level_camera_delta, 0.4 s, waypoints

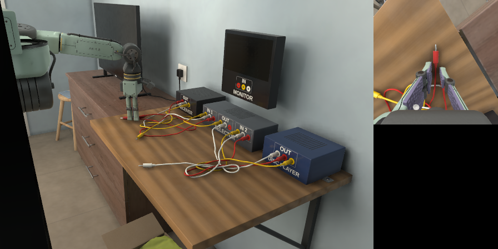R -203 435 1145, 0 100 0, 13 0 99, 18. Base. Camera 458, 1 38 92, 100 -2 0

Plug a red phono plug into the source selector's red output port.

R482503501500502500504 B500500500
